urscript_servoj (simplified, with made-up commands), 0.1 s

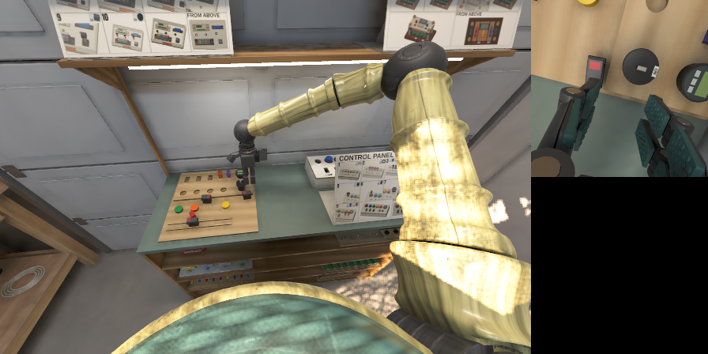R joints 117 25 51 103 -70 -60 -21, 726 -44 953, 0 0 -100, 100 -8 0, 51. Torso joints 666. Base. Head -10 44. Camera 131 -15 1518, 71 -12 -69, -17 -98 0
servoj([2.0353, 0.4282, 0.8960, 1.7992, -1.2175, -1.0532, -0.3599])
rq_move(139)
set_torso([0.666])
set_base([0.000, 0.000, 0.0000])
set_head([-0.1737, 0.7672])

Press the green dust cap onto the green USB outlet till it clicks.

servoj([2.0181, 0.3479, 0.9209, 1.7831, -1.2095, -1.0376, -0.2957])
set_base([0.000, 0.000, -0.0002])
